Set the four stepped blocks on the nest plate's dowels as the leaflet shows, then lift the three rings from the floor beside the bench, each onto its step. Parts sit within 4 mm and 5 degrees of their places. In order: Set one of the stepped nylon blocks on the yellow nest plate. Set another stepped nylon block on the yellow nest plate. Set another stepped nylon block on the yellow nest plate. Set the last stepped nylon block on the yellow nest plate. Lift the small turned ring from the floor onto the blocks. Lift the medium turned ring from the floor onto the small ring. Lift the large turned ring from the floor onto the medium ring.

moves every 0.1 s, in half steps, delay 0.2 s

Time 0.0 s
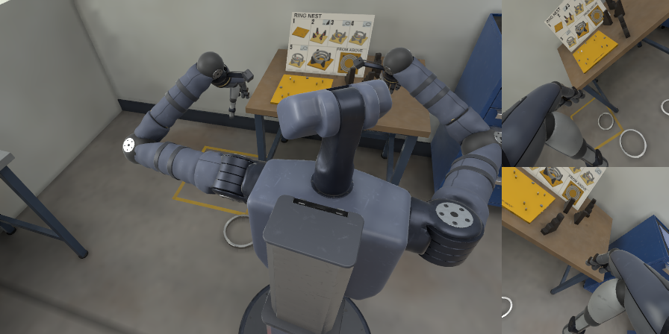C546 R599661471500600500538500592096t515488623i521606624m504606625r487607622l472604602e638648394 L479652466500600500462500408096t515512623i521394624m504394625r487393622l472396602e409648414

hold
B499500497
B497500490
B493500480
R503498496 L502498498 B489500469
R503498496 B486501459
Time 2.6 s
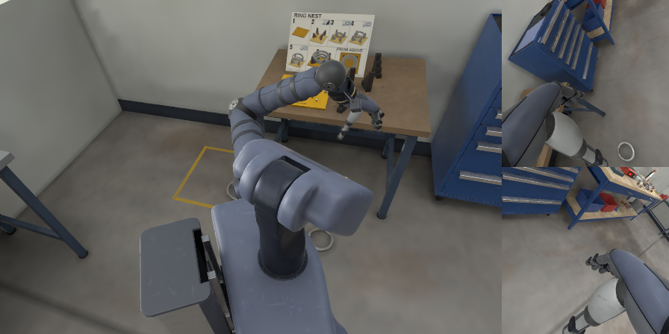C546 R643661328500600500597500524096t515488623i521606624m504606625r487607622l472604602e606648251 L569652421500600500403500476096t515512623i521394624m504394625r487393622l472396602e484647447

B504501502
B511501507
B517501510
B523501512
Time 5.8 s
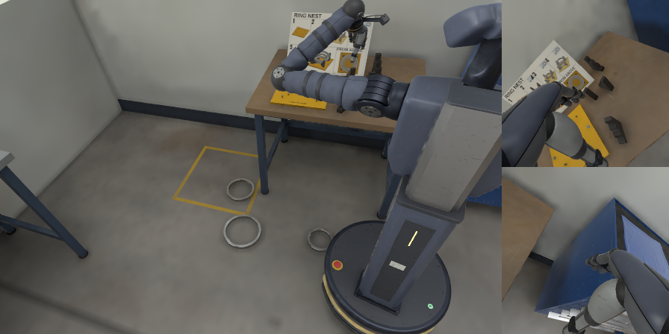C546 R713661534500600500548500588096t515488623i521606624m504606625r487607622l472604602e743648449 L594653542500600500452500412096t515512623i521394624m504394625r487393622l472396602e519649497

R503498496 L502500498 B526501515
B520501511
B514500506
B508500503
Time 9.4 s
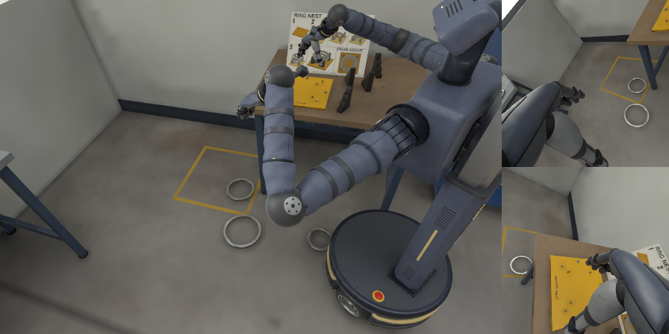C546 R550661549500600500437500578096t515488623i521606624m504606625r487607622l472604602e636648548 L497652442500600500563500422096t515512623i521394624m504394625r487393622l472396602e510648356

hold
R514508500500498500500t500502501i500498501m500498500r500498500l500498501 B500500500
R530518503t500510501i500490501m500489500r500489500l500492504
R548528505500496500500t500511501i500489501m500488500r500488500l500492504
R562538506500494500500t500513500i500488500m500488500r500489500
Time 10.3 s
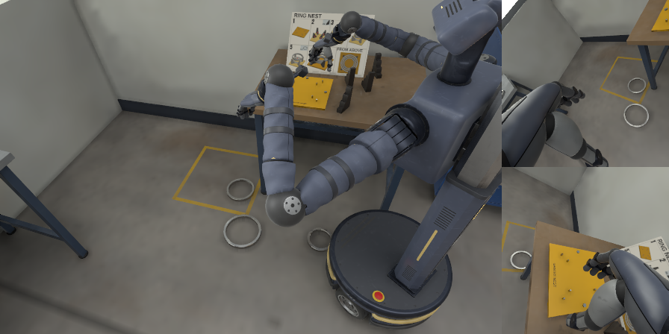C546 R561668550500600500434500575075t515502624i521592625m504593625r488593622l472596606e651655551 L497652442500600500563500422096t515512623i521394624m504394625r487393622l472396602e510648356

R582554507500492500500t500501500m500500499r500497500l499499499
R578556506500492498500t500509500i500497500m500499500l499499498e603512488
R568554504498492498500t500502500i500498500m500498500l499506498
R554548504498494500500t500506499i500496499l499501498
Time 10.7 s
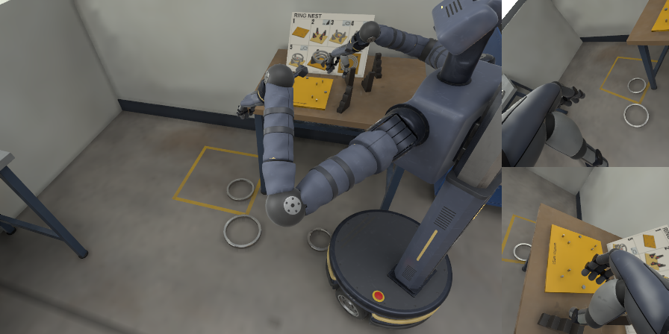C546 R582681552499600500428499570054t515512624i521581626m504581625r488581622l474581611e674662551 L497652442500600500563500422096t515512623i521394624m504394625r487393622l472396602e510648356

R532542503t500498500i500500499
R512532502i500501500
R502518500l500499500
hold
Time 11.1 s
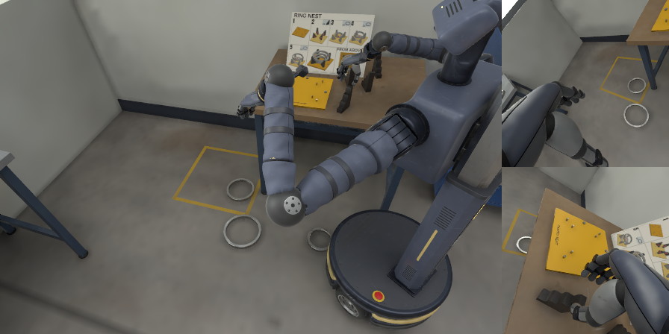C546 R594691553500600500426500567046t515517624i521578625m504580625r488580622l472583609e690664547 L497652442500600500563500422096t515512623i521394624m504394625r487393622l472396602e510648356

hold
hold
R498514500
R498532500
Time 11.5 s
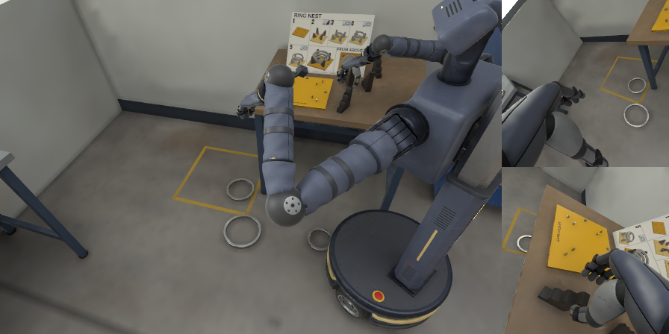C546 R594694553500600500426500567050t515515624i521580625m504580625r488580622l472582609e691665547 L497652442500600500563500422096t515512623i521394624m504394625r487393622l472396602e510648356

R500552500
R500566500
R500572500502500500500
R500568500
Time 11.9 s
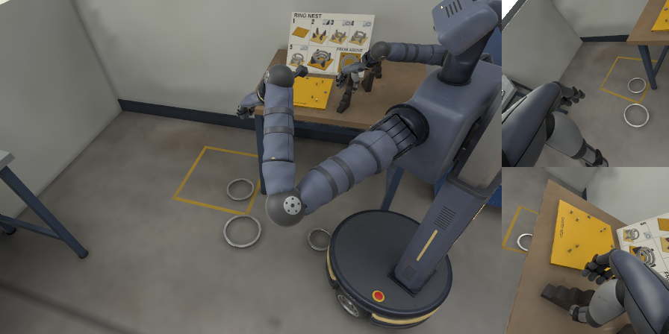C546 R594702553500600500426500567050t515515624i521580625m504580625r488580622l472582609e691667546 L497652442500600500563500422096t515512623i521394624m504394625r487393622l472396602e510648356

R500552500
R500536500
R500516500
hold
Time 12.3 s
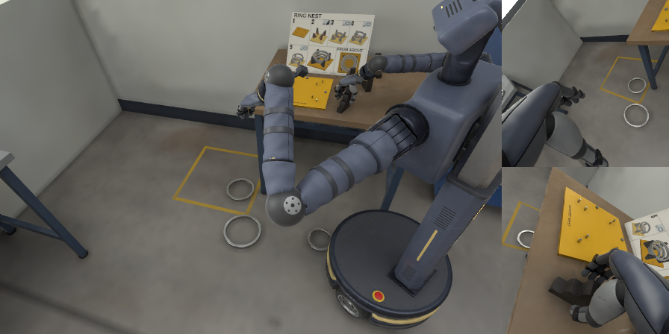C546 R594715553500600500426500567050t515515624i521580625m504580625r488580622l472582609e693672543 L497652442500600500563500422096t515512623i521394624m504394625r487393622l472396602e510648356

R500500500
hold
Rt500504500i500496500m500496500r500496500l500497500
Rt500512500i500488500m500488500r500488500l500489500
R500500500t500512500i500488500m500488500r500488500l500489500
Rt500511500i500488500m500488500r500488500l500489500
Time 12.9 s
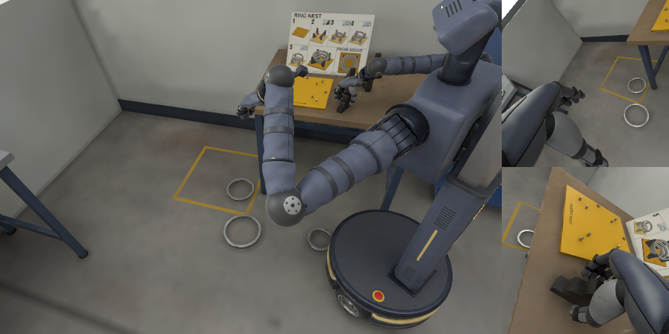C546 R594717553500600501426500567049t515515624i521579625m504579625r488580622l472581609e693673543 L497652442500600500563500422096t515512623i521394624m504394625r487393622l472396602e510648356

Rt500509500i500495500m500495500r500494500l500495500
Rt500503500i500495500m500495500r500494500l500495500
Rt500506498i500496499m500498499r500495500l500494500
Rt502519493i500490496m500495497r500496499
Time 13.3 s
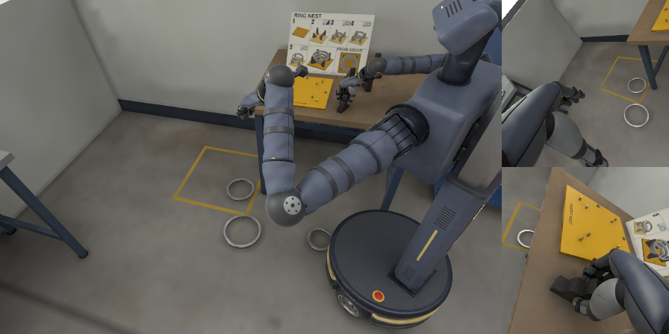C546 R594717553500600501426499567023t515527625i521566626m504566626r488566622l472568609e693673543 L497652442500600500563500422096t515512623i521394624m504394625r487393622l472396602e510648356

R500498500t503531487i499485494m500493496r500495498
R500484500t502528489m500494497
R499466504t502529488i499483494m500493497
R493456521500504500500t501530487i500481493m501492497
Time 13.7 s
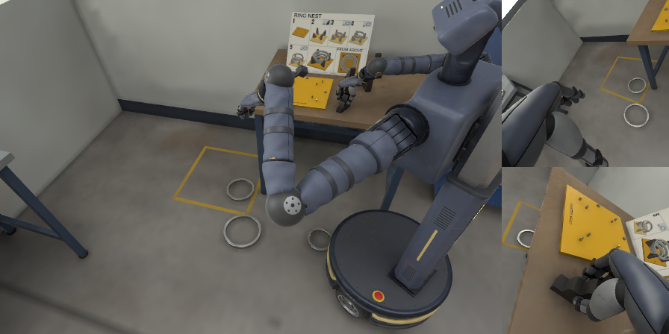C546 R594717553500600500426500567020t516529624i521565625m504564625r487563622l472562609e693673543 L497652442500600500563500422096t515512623i521394624m504394625r487393622l472396602e510648356

R481454542500510500500t501529488i500482494
R472462564498514500500t501528488r501496499e463484519
R467472580500516500500t500527489i499483494
R464480588500518500500t500525490i499484495m500493498
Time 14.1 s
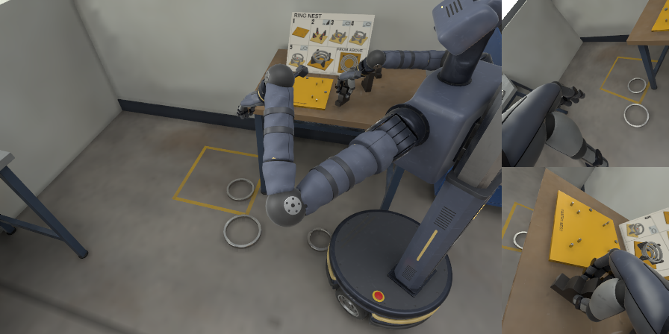C546 R592708557500600500428500569020t517530624i521565625m504564625r487563622l472562609e690671545 L497652442500600500563500422096t515512623i521394624m504394625r487393622l472396602e510648356

R464486590500520500500t500524491
R464492590502520500500i500484495
R464494590502518500500t499523491
R466496590502518500500i500485495m500494497
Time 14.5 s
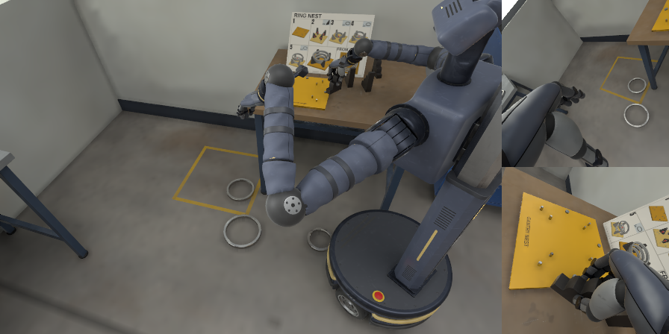C546 R584704576500600499438501578020t517530624i520566625m504565625r487563622l472562609e679669548 L497652442500600500563500422096t515512623i521394624m504394625r487393622l472396602e510648356

R466500588502518500500t499522492
R468506578502516500500t499522492e439486503
R474510565502514500500t499523492m501494498
R486516540502510500500
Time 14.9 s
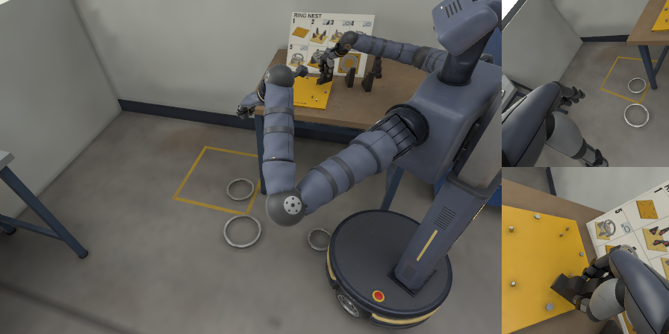C546 R577703595500600499449501586020t516530624i521565625m504564625r487563622l472562609e665668549 L497652442500600500563500422096t515512623i521394624m504394625r487393622l472396602e510648356

R493522517t499524491i500485495
R499516504
hold
hold
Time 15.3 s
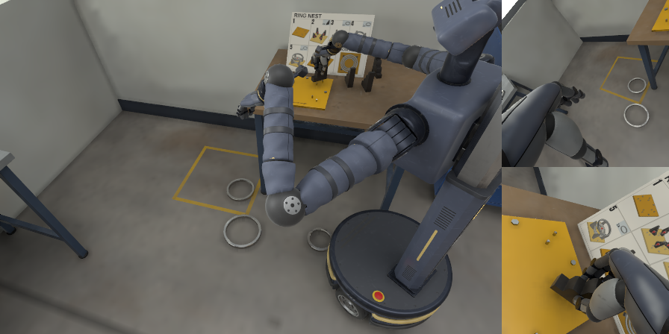C546 R573707605500600499455501590020t516529624i521565625m504564625r488563622l472562609e657667549 L497652442500600500563500422096t515512623i521394624m504394625r487393622l472396602e510648356

hold
R500500502500498500500
R502504502500494500500
R502506502500490500500
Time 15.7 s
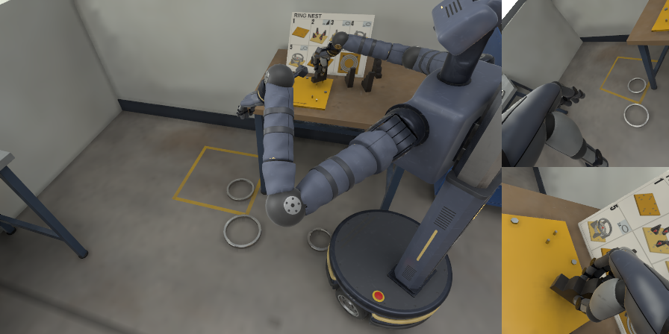C546 R573708605500600500455500589020t516529624i521565625m504565625r488563622l472562609e657668549 L497652442500600500563500422096t515512623i521394624m504394625r487393622l472396602e510648356

R502506502500492500500
R502504500500494500500
R500506498
R500506500
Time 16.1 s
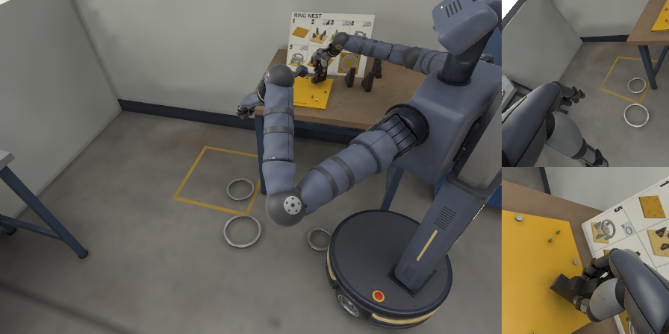C546 R573709606500600500450500587020t516529624i521565625m504565625r488563622l472562609e657668549 L497652442500600500563500422096t515512623i521394624m504394625r487393622l472396602e510648356

R500506500
R500506500
R500506500
R500508500
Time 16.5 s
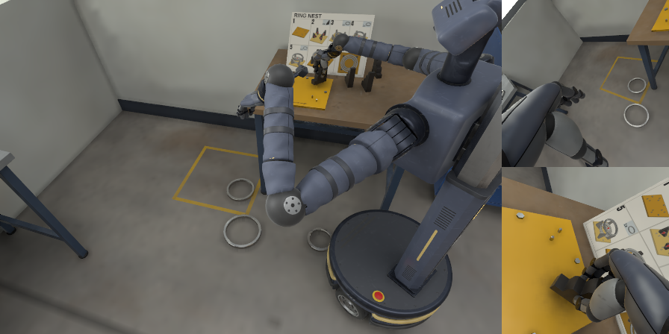C546 R573711606500600500449501586020t516529624i521565625m504565625r488563622l472562609e658669549 L497652442500600500563500422096t515512623i521394624m504394625r487393622l472396602e510648356

R500508498
R500510498
R500508500
R500506500t498524491r501494498
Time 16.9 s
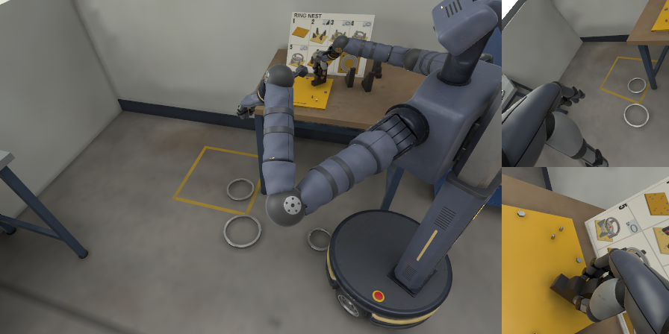C546 R573713605500600500449500586020t516529624i521565625m504565625r488563622l472562609e658669549 L497652442500600500563500422096t515512623i521394624m504394625r487393622l472396602e510648356

hold
R502502500
hold
hold
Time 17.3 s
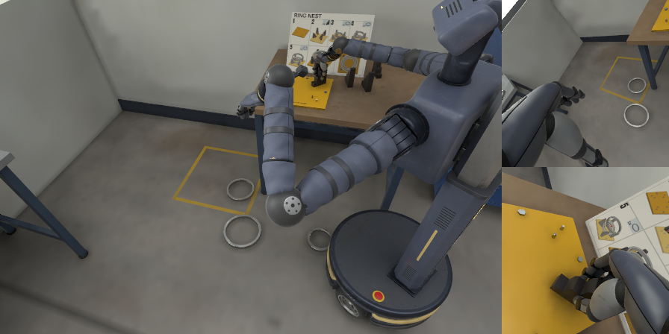C546 R573714605500600500449500586020t516529624i522565625m504564625r488563622l472562609e657670548 L497652442500600500563500422096t515512623i521394624m504394625r487393622l472396602e510648356

Rt499512496i499493498m500497499r500497499
R502498500t500501500i500500501m500499500r500499500
R500484500t500499500i500502500m500502500r500502500l500502500
R500464500t500498500i500503500m500503500r500503500l500503500
R500436500t500497500i500504500m500504500r500504500l500505500
R504416499500498500500t500492500i500508500m500508500r500510500l500510500
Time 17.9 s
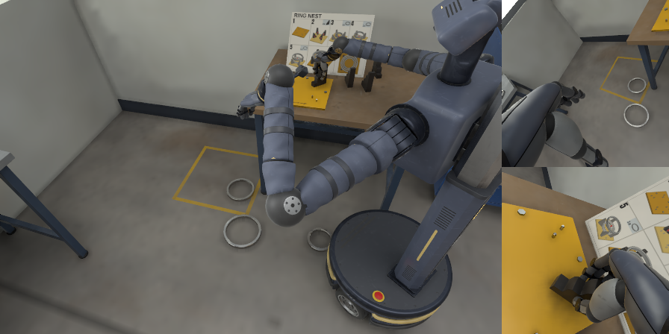C546 R573713605501600500449501586023t516527624i521566626m504565625r488564622l472563609e658670548 L497652442500600500563500422096t515512623i521394624m504394625r487393622l472396602e510648356

R521410493500488500500t499488500i500511500m500512500r500511500l500513500
R543418486500476500500r500511500l500513500e553468512
R559444483500470500500l501509500e574476507
R568470482500464500500
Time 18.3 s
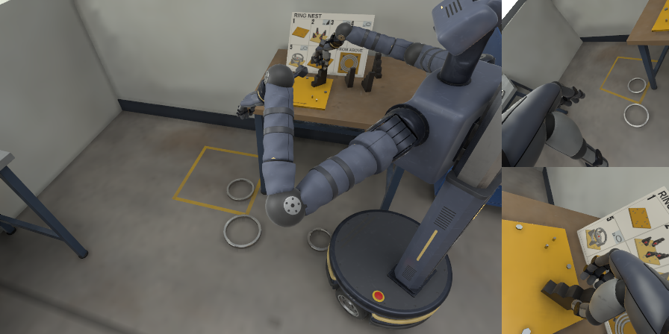C546 R575697605500600500446500584039t516520624i521574625m504574625r488573622l472573610e660664551 L497652442500600500563500422096t515512623i521394624m504394625r487393622l472396602e510648356

R570490480498462500500
R570498480498462500500
R570502480498462500500
R570500480498462502500
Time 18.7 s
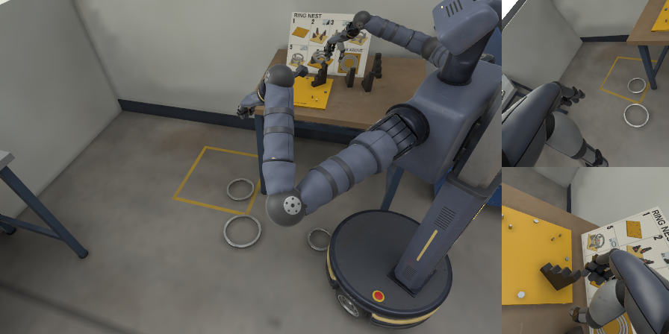C546 R589688601500600501427500568050t515514624i521579625m504579625r488579622l473582610e676661551 L497652442500600500563500422096t515512623i521394624m504394625r487393622l472396602e510648356

R568500480500462502500
R570502480500462500500
R570502480498462500500
R570500480498464500500
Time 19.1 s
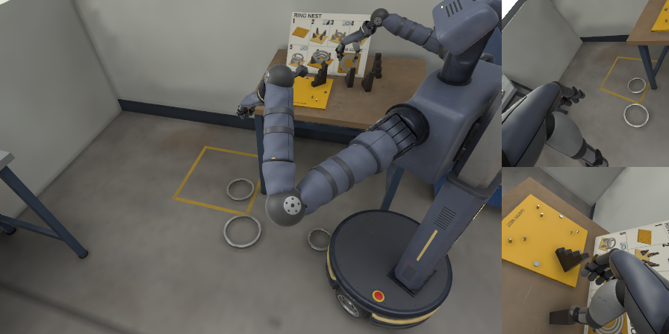C546 R604688597500600501411499545050t515514624i521579625m504579625r488579622l473582610e692660548 L497652442500600500563500422096t515512623i521394624m504394625r487393622l472396602e510648356

R570502480498464500500
R568504480498462500500
R561510483500466500500
R553516486500472500500
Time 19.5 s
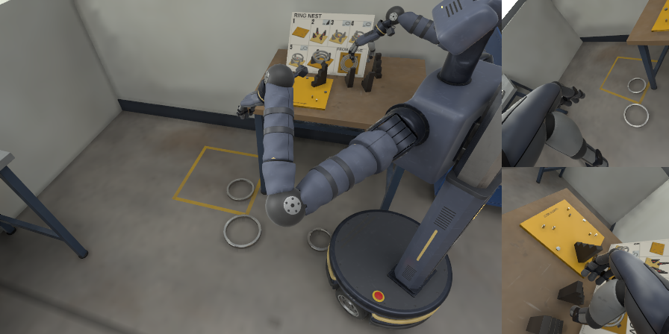C546 R619688592500600501402500518050t515514624i521579625m504579625r488579622l473582610e704658543 L497652442500600500563500422096t515512623i521394624m504394625r487393622l472396602e510648356

R536524489498482500500
R517528495498490498500
R506520499
hold
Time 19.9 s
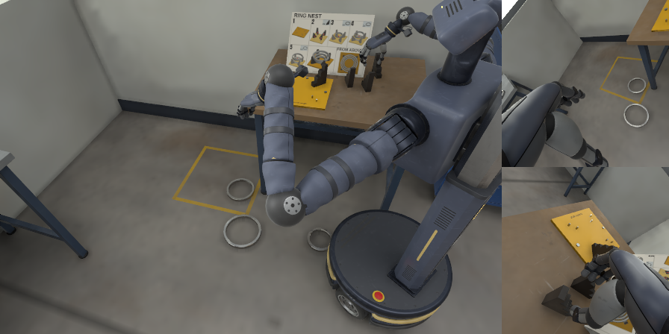C546 R630692589499600501400499497050t515514624i521579625m504579625r488579622l473582610e711657539 L497652442500600500563500422096t515512623i521394624m504394625r487393622l472396602e510648356

hold
hold
R498516500
R498534500
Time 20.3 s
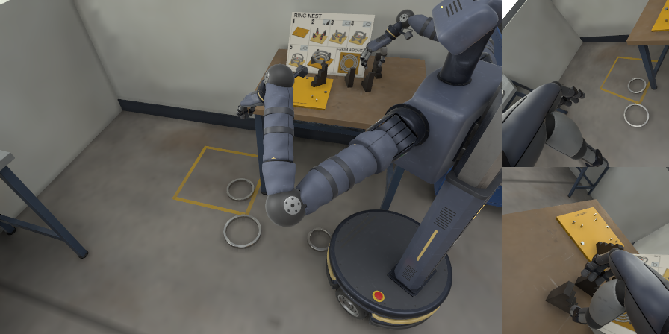C546 R631694589500600500400500495050t515514624i521579625m504579625r488579622l473582610e711657539 L497652442500600500563500422096t515512623i521394624m504394625r487393622l472396602e510648356

R498552500
R500564500
R500570500e501512496
R500566500
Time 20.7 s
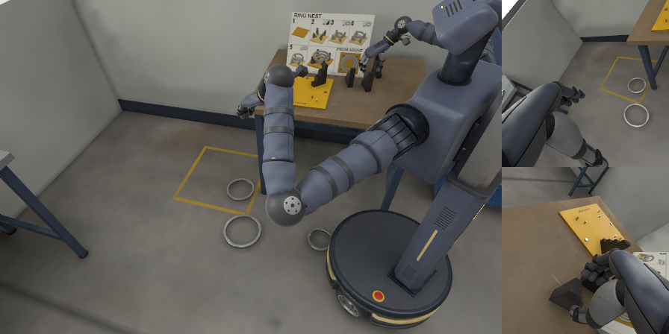C546 R630703589500600500400500495050t515514624i521579625m504579625r488579622l473582610e711659539 L497652442500600500563500422096t515512623i521394624m504394625r487393622l472396602e510648356

R500552500
R500536500
R500516500
hold
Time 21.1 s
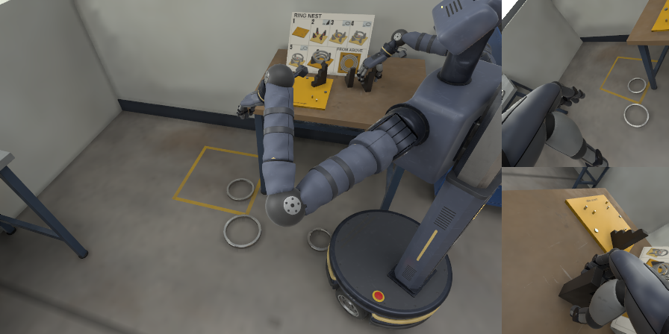C546 R630716589500600500400500495050t515514624i521579625m504579625r488579622l473582610e710662538 L497652442500600500563500422096t515512623i521394624m504394625r487393622l472396602e510648356

hold
hold
R500500502t500505500i500496500m500496500r500495500l500498500
R500502502t500513500i500488500m500489500r500487500l500490500
R500502500i500488500m500489500
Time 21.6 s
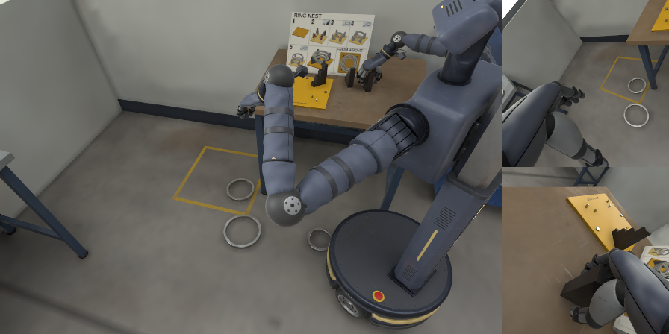C546 R631717589500600500400500495050t515514624i521579625m504579625r488579622l473582610e710663538 L497652442500600500563500422096t515512623i521394624m504394625r487393622l472396602e510648356

Rt500511500i500488500m500489500r500487499l500491499
Rt500509500i500495500m500490500r500494499l500490499
Ri500495500m500496500r500495500l500495500
Rt500499500i500498500m499500500r500499500l500494500
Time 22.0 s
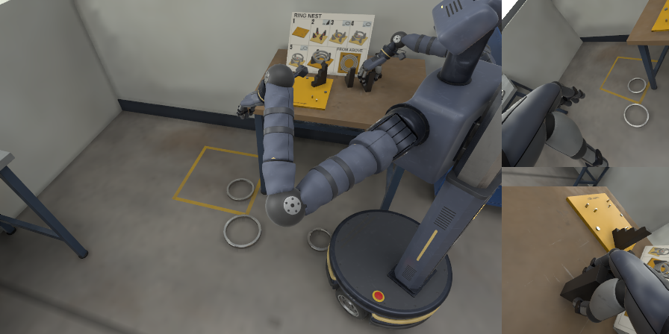C546 R630717589500600500400500495024t515527624i521566626m504566625r488565622l473571609e710663538 L497652442500600500563500422096t515512623i521394624m504394625r487393622l472396602e510648356

R500498500t501512496i499491497m500498498r500498499l500495500
R500484500t503526490i499485495m500493497r500495498
R500464500t504535485i499482493m501491496
R500440500i499481493
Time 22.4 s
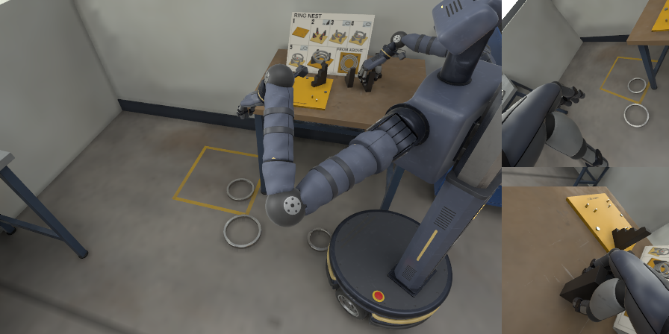C546 R630717589500600500400500495022t515527624i521564625m504564625r488563622l472563609e710663538 L497652442500600500563500422096t515512623i521394624m504394625r487393622l472396602e510648356

R500422498t503534485i499479492m500490496l500499500
R500408500t502533486m500490497r501495499
R500402500t502532486
R500410500t502531487i500479493m501491497
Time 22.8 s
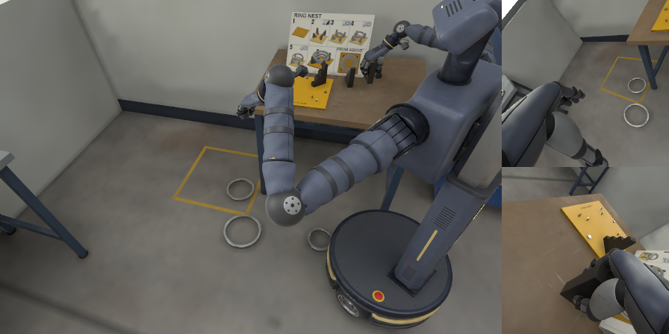C546 R631703589500600500400500495019t516530624i520565625m504564625r487562621l472561609e711659538 L497652442500600500563500422096t515512623i521394624m504394625r487393622l472396602e510648356

R500424500t501529488i500480493
R500444500t500528489i500481494m500492497
R500462500t500526490i500482494m500493497
R500480500t500525491i500483494
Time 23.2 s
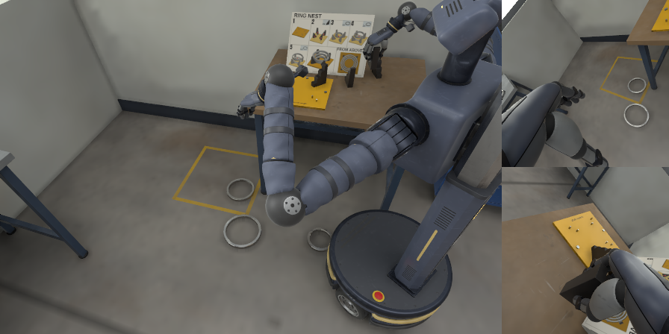C546 R631685589500600500400500495020t516529624i520565626m504564625r488562622l472560609e710656540 L497652442500600500563500422096t515512623i521394624m504394625r487393622l472396602e510648356

Rt499524491
Rt499523492i499484495m500494498r500496499
hold
B500500501
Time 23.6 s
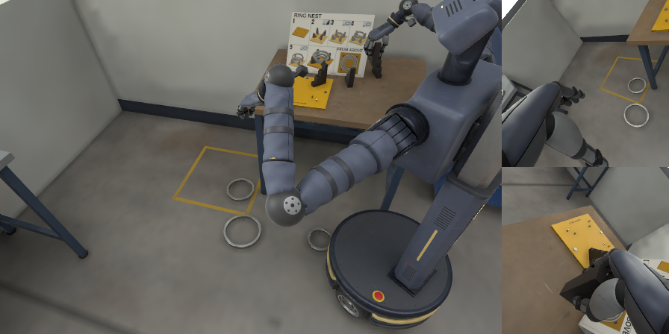C546 R631681589500600500400500495020t516529624i521564626m504563625r488562622l472560609e709655541 L497652442500600500563500422096t515512623i521394624m504394625r487393622l472396602e510648356

B498500511
Ri500485495 B495500528
R498496498 B491500546
R497496495 L499500494 B489499556
B489499558
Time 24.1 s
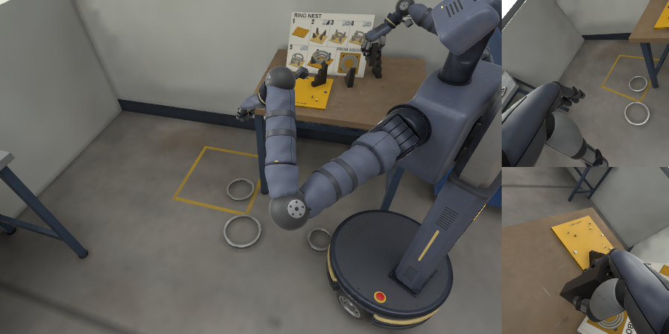C546 R625682588500600500400500492020t515528624i520564626m504564625r487562622l472560609e705655543 L497652437500600500566500425096t515512623i521394624m504394625r487393622l472396602e513648351

L500500498 B491500550
B494500535
B497500517
R502500502 L499500504 B499500511
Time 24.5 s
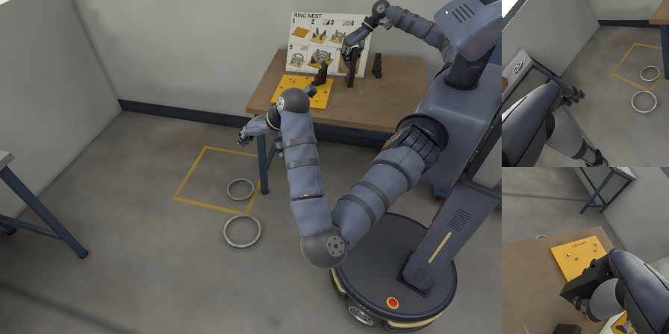C546 R603681581500600500403500477020t515528624i521564626m504564625r487562622l472560609e687655550 L499652412500600500576500435096t515512623i521394624m504394625r487393622l472396602e529649329

R504498503 L499500504 B500500518
R500498500 L500498500 B500500525
Rt499524492r501495498 B500500518
R500498498
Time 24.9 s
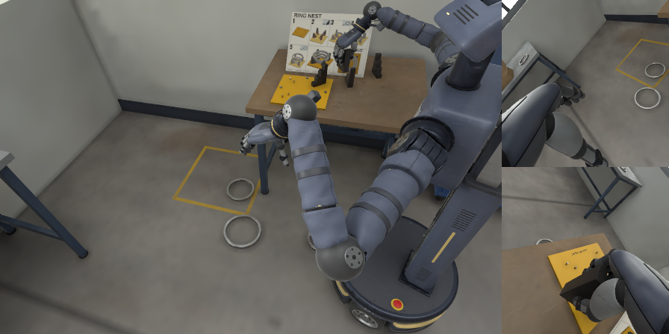C546 R593681578500600500405500470020t515528624i521564626m504564625r487562622l472560609e681655552 L501652403500600500581500441096t515512623i521394624m504394625r487393622l472396602e535648322

L502500502
hold
hold
hold
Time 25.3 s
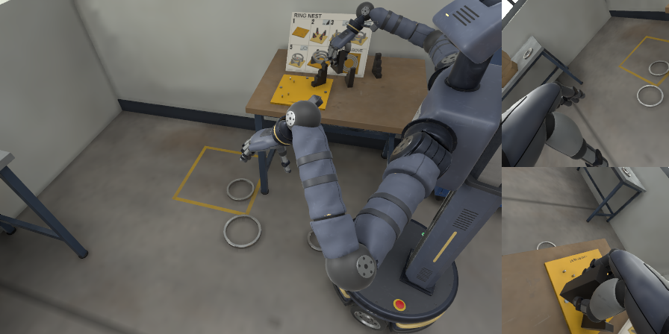C546 R587681577500600500406500467020t515528624i521564626m504563625r488562622l472560609e676655553 L502652398500600500583500444096t515512623i521394624m504394625r487393622l472396602e538648319

hold
hold
R498502500
R486510496500498500500
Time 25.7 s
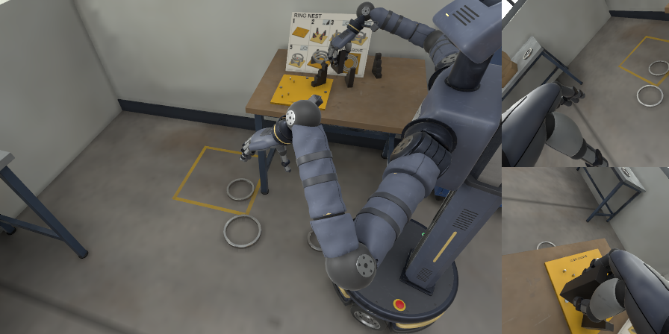C546 R588681576500600500406500467020t515528624i521564626m504563625r488562622l472560609e676655553 L501652398500600500583500443096t515512623i521394624m504394625r487393622l472396602e538648319

R473522490500496500500
R456536483500494500500
R442548481500492500500
R433560477500490500500
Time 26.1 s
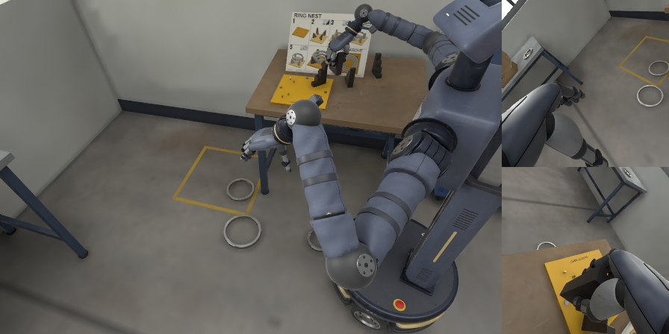C546 R585684576500600500406500466020t515528624i521564626m504563625r488562622l472560609e674656553 L502652398500600500582500443096t515512623i521394624m504394625r487393622l472396602e538648319

R429566475500488500500
R435564478502490502500t498524492r500496499
R448558482502492502500
R469546489
